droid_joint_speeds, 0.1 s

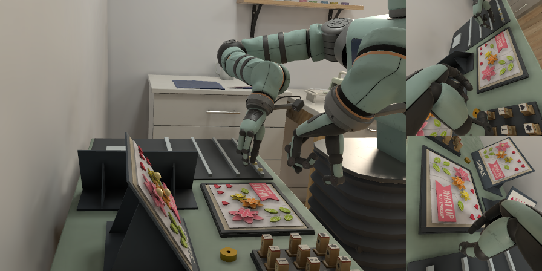R joints 80 42 -78 127 61 -77 85, 395 27 853, 1 4 -100, 68 73 4, 9, tips 13 24 104, 13 54 105, 5 37 62. L joints 62 114 -67 119 150 -51 -47, 398 360 935, 0 0 -100, -47 88 0, 25, tips 13 -13 91, 13 -65 92, 6 -36 63. Torso joints 195. Base. Camera 658 920 1152, -17 -95 -26, -99 16 5

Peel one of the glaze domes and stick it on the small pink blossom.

[-0.01, -0.09, -0.06, 0.25, 0.08, -0.88, 1.13, 0.88, 0.000, 0.000, 0.000, 0.000, 0.000, 0.000, 0.000, 0.000, 0.000, 0.00, 0.00, 0.00, 0.00, 0.00, 0.00, 0.00, 0.68, 0.000, 0.000, 0.000, 0.000, 0.000, 0.000, 0.000, 0.000, 0.000, 0.000, 0.000, 0.000, 0.00]
